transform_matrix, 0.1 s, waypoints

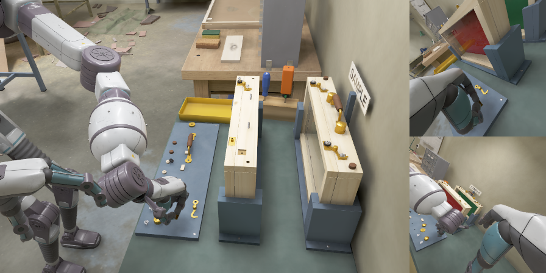R 620 -516 347, 25 15 -96, 84 46 29, 119, tips 21 -14 152, 30 130 154, 6 130 155. L 732 -276 49, 1 0 -100, -40 -92 0, 0, tips 24 -47 133, 27 -68 135, 9 -55 82. Base. Camera 952 -829 783, -16 77 -62, 99 15 -6
right matrix: -0.487 0.836 0.253 0.620 0.874 0.462 0.152 -0.516 0.010 0.295 -0.956 0.347; gripper: 0.119; thumb: 0.021 -0.014 0.152; index: 0.030 0.130 0.154; middle: 0.006 0.130 0.155
left matrix: 0.915 -0.403 0.005 0.732 -0.403 -0.915 -0.002 -0.276 0.006 0.000 -1.000 0.049; gripper: 0.000; thumb: 0.024 -0.047 0.133; index: 0.027 -0.068 0.135; middle: 0.009 -0.055 0.082
base: 0.000 0.000 0.000

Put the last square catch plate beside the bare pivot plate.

right matrix: -0.486 0.836 0.252 0.620 0.874 0.463 0.151 -0.516 0.010 0.294 -0.956 0.346
left matrix: 0.859 -0.512 -0.002 0.732 -0.512 -0.859 0.003 -0.272 -0.003 -0.002 -1.000 0.099; thumb: 0.024 -0.050 0.132; index: 0.027 -0.066 0.134
